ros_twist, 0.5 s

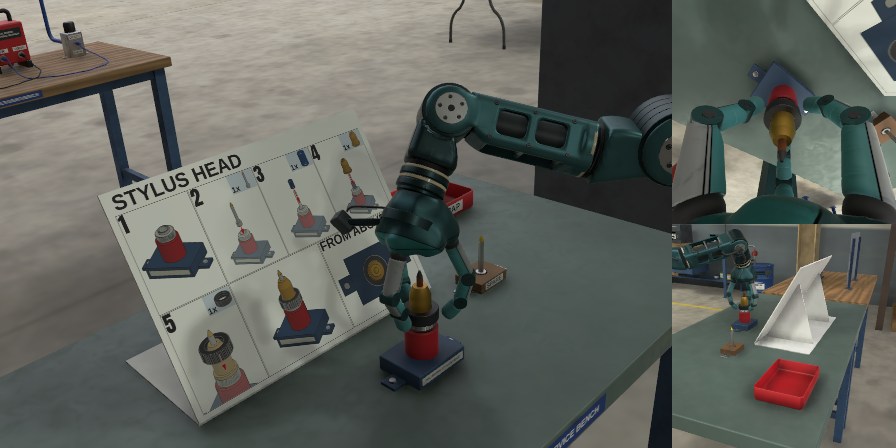R 476 401 948, 0 0 -100, 12 -99 0, 53, tips 0 -35 152, 30 17 153, -30 18 153. Camera -39 997 1448, 67 -60 -43, -69 -72 -8

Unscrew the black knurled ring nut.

twist: {linear: {x: 0.000, y: 0.001, z: 0.002}, angular: {x: 0.00, y: 0.00, z: -1.05}}
gripper: {position: 0.026}
thumb: {thumb_x: 0.000, thumb_y: 0.029, thumb_z: -0.008}
index: {index_x: -0.034, index_y: -0.020, index_z: -0.012}
middle: {middle_x: 0.035, middle_y: -0.020, middle_z: -0.012}
